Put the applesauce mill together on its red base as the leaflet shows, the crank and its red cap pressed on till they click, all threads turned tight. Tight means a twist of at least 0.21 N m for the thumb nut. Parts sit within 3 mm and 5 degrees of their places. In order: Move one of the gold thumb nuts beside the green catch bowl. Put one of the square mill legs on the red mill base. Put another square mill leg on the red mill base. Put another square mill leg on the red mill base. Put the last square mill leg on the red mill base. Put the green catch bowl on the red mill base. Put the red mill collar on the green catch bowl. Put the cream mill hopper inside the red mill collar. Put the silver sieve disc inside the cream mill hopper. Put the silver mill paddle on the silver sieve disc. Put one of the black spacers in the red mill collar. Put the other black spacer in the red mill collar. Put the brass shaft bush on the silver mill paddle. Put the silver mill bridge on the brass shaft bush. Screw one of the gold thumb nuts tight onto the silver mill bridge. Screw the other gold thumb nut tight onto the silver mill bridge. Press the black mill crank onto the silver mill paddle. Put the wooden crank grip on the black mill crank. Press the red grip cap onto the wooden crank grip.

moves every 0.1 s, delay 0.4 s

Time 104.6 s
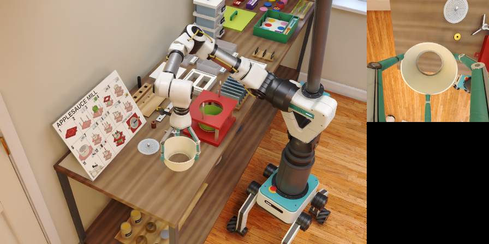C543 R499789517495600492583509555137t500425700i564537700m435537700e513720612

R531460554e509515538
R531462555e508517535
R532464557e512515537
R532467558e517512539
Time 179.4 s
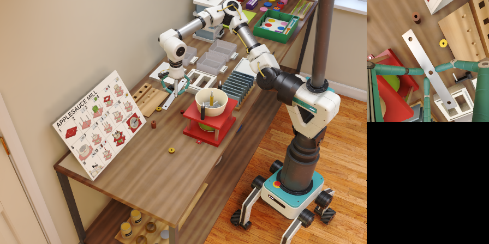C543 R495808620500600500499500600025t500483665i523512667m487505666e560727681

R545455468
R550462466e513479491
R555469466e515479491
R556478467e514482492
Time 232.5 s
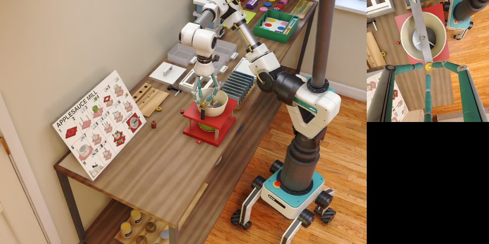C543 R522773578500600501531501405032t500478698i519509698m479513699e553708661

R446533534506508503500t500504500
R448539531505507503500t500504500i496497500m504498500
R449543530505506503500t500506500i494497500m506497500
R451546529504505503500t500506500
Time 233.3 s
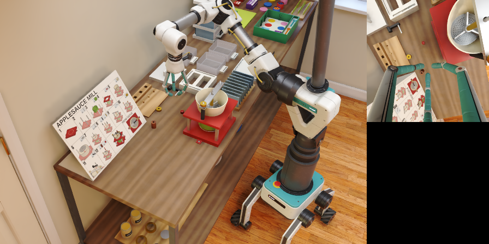C543 R490785601498599510516511402021t500483699i515508699m485509699e547717664

R472559527t500505500i496498500m504498500e484532505
R482555519t500506500i495497500m505497500e487530505
R491546511i495497500
R497530505t500504500i496497500m504498500
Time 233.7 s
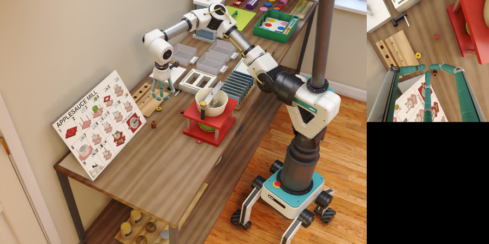C543 R476801610496599514512514402012t500488699i511506699m489506699e541724665

R501515502t500506498i493496497m507496497
Rt500507498i493496497m507496497
Rm507496497
Rt500506498
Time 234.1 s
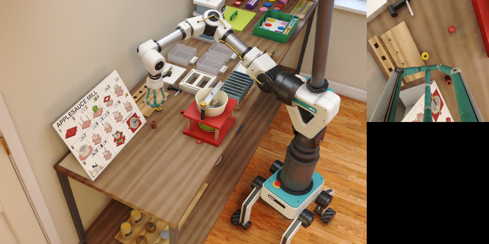C543 R468819617496599515510515402000t500494700i506504700m494503700e537733666

hold
hold
R501509499500501500500
R501518499
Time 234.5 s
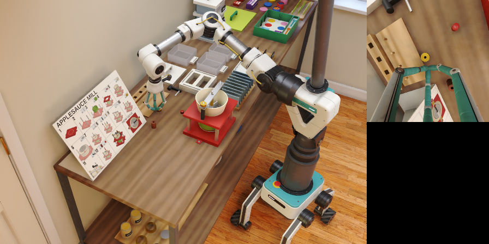C543 R468823618495599515510515402000t500495700i505503700m495503700e537735667

R502521500
R503516502
R506509505
R508503508
R511501512
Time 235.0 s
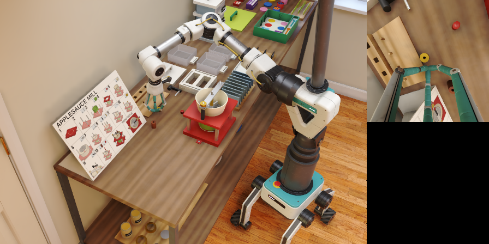C543 R468825618495599515510515402000t500495700i505503700m495503700e536735667

R513499514
R515498516t500505497
R516498517
R515498517t500505498m506497497
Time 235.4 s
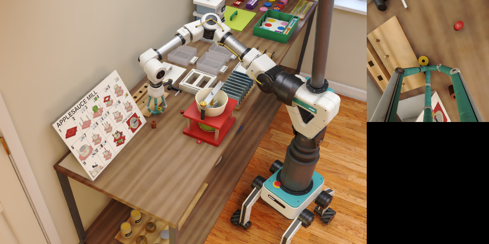C543 R469830619495599515510515402000t500495700i505503700m495503700e536737668

R515498517i494497497
R515498517
R515499517
R513499514
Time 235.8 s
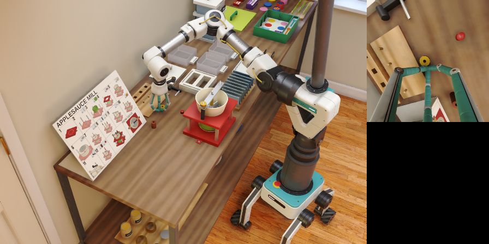C543 R473830624495599515510515402000t500495699i505503700m495503700e541735671

R510499510
R505497504
R501497500
R500497499
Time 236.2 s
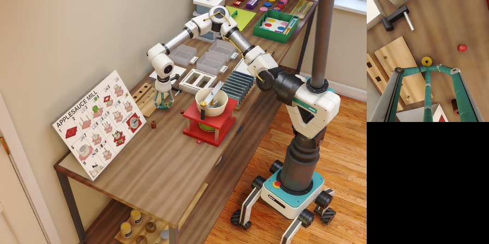C543 R477830629495599515510515402000t500495699i505504700m495504699e546731674

Rt500504498
hold
hold
hold
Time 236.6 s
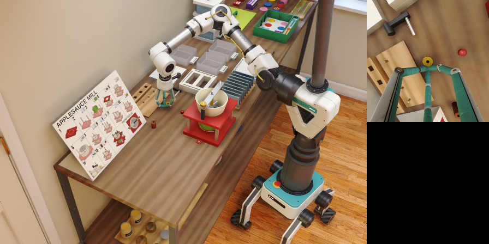C543 R479830631495599515510515402000t500495699i505504700m495504699e548729674

R501491500
R501483500500499500500
R501475500500493500500
R501470499500485498500
R501466499499474496500t500502499i497498498m503498498
R502463499499465495500t500498500i501500500m500500499e504505506
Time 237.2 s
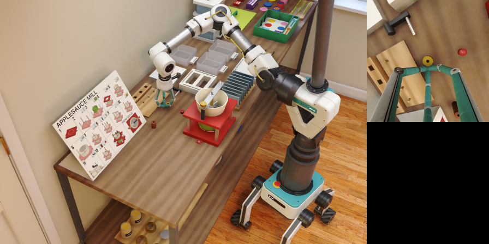C543 R478829631496599515510515402000t500495699i505504700m495504699e548729674

R504462500498459494500t500490500i507504500m493504500
R506463500498456494500t500495500i504502500m497502500
R510466501498455494500t500493500i507504500m493504501
R514470503499454495500i504502500
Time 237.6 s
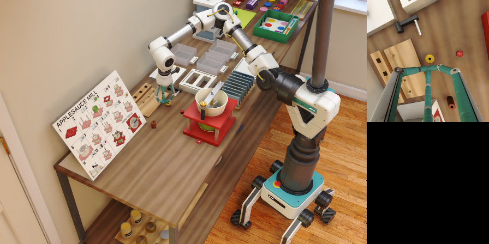C543 R478823631495599514519515403000t500495699i505504700m495504699e550727675

R519475505499454495500t500492500i507504500m493504500
R523481507498454495500t500497500i503501500m497501500
R525491509498455495500t500494500i506503500m494503500
R525501511498455496500t500497500i503501500m497501500
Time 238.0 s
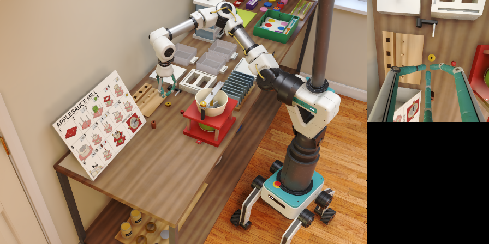C543 R479810630496599510564510424012t500487699i511507699m490506699e554728678

R520514511498454497500t500494500i506503500m494503500
R512523509497454497500
R500531506497454497500
R490534502497455497500
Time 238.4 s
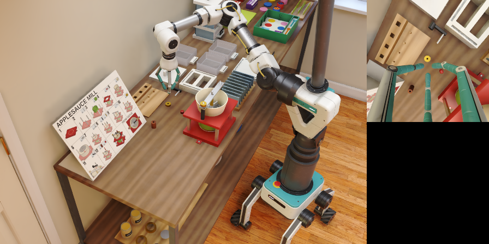C543 R486804632497600506593505464026t500480699i517510699m483510699e560728682

R483533500497460498500e479529501
R481530498498466499500
R485525498498477500500
R491521498499487500500
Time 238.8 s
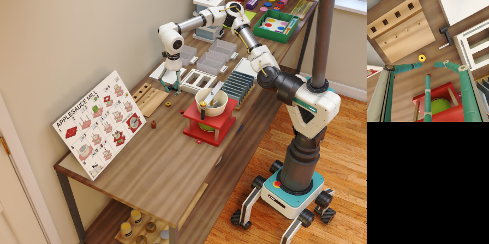C543 R490810635499600503599501513038t500474699i523513700m478513700e564733686

R497513499500494501500
hold
R501501500
hold
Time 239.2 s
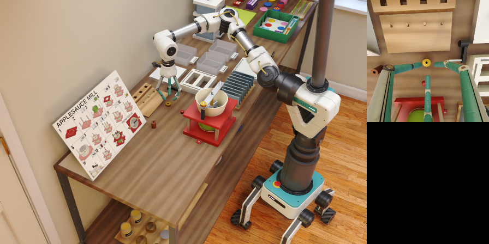C543 R484820635501600499586500550039t500474699i523513700m478513700e558741686

hold
hold
hold
R501505500
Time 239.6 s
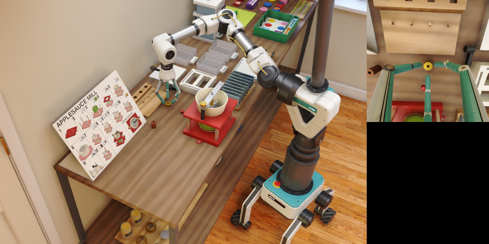C543 R483824634500600499584500555039t500474699i523513700m478513700e557742686

R501511500
R501515500501500499500
R501515500t500502500i497499500m503499500
R501511500t500504500i496498500m505498500
Ri496498500m504498500
R502502500t500504500i496497500m504497500
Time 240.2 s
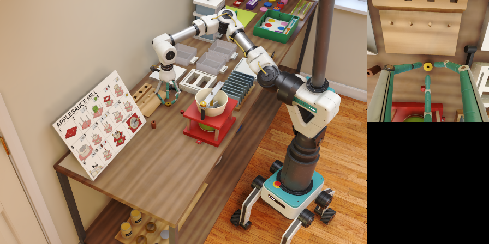C543 R483825634500600499584501555039t500474699i523513700m478513700e557742686

Rt500504500i496498500m504497500
Rt500504500i496498500m504497500
Rt500499500i496498500m501500500
Rt500502500i497498499m504498499
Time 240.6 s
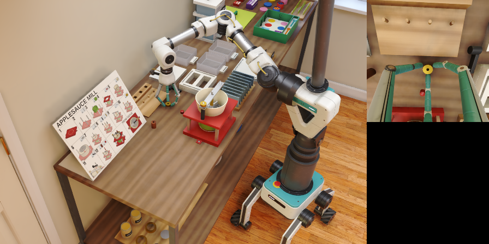C543 R483830635501600500584499555031t500478699i519511699m482511700e556743686

Rt500507498i492495497m509495497
Rt500509497i491495496m511494496
Rm510494496
Rt500507498i491495497
Ri490495497
R501497500
